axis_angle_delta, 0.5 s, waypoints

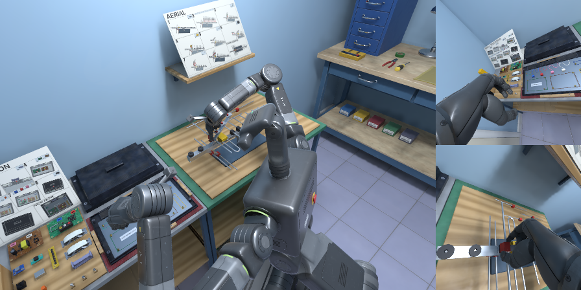R 446 -201 995, 1 2 -100, 62 -78 -1, 12, tips 15 28 124, 15 65 125, 7 45 63, -10 43 56, -22 42 51. L 365 360 1123, 10 1 -100, -99 -9 -10, 35, tips 15 -22 124, 23 -72 125, 6 -72 125, -10 -40 66, -21 -39 60. Base. Camera -61 571 1739, 39 -64 -66, -88 -47 -6

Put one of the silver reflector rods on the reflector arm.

right position: 0.0 -0.1 -0.5; rotation: -0.75 0.30 -0.59 0.5; gripper: 0.0; thumb: 0.1 1.2 -0.4; index: 0.2 -1.4 -0.4; middle: 0.0 0.0 0.0; ring: 0.0 -0.1 0.0; little: 0.0 0.0 0.0
left position: 0.0 0.0 0.0; rotation: 0.45 -0.44 -0.78 0.2; gripper: 3.4; thumb: 0.0 0.0 0.0; index: 0.0 0.0 0.0; middle: 0.0 0.1 0.0; ring: -0.1 0.0 0.0; little: -0.1 0.0 -0.1
base: 0.0 0.0 0.0
